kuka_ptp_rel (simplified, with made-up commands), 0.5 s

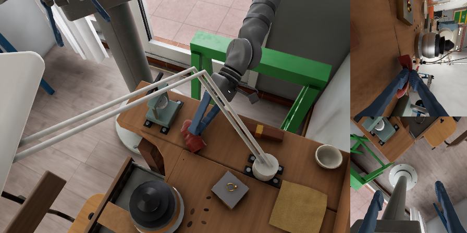R joints 111 33 -74 124 -104 127 -140, 327 -94 241, 0 0 -100, 20 -98 0, 124. L joints 75 52 -92 98 -61 18 24, 636 90 41, 46 -80 -39, 1 -44 90, 2. Camera 952 -9 731, -48 8 -87, 36 93 -11

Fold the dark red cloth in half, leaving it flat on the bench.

L: PTP_REL {A1 -6.31, A2 3.78, A3 6.13, A4 -0.31, A5 3.29, A6 4.29, A7 -9.30}
L: GRIP(0.7)
